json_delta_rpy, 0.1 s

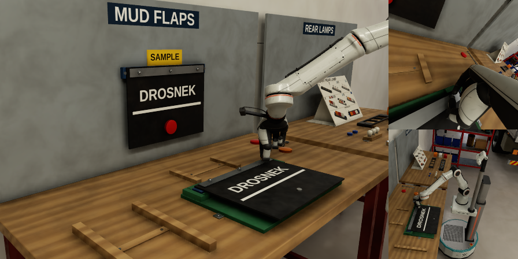R 595 233 43, 0 1 -100, 62 -78 -1, 3, tips 25 49 155, 25 84 157, 9 62 100, -14 58 88, -31 56 79. Base. Camera -100 1319 460, 68 -70 -23, -71 -70 1

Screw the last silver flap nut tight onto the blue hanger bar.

{"arm": {"position": {"x": 0.9, "y": 0.0, "z": 0.2}, "rotation": {"roll": -0.1, "pitch": -0.3, "yaw": 10.4}}}
